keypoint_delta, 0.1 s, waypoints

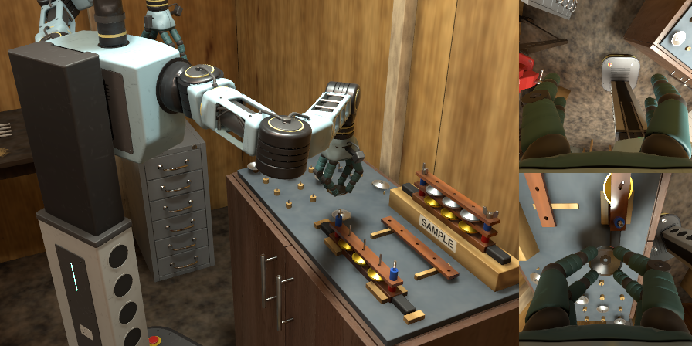R 168 687 1189, 0 100 1, -91 1 -40, 19, tips 19 -17 130, 19 18 131, -19 19 130, -19 -18 131. L -287 498 1615, 0 100 0, 81 0 -59, 112, tips 19 66 131, 19 -66 131, -19 -66 131, -19 66 131. Base. Camera 831, -1 48 88, 100 2 0

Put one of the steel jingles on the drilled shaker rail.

R531500404488499492513499503t499507498i500488496m500490497r500511496 L500500500500500500500500501 B500500500
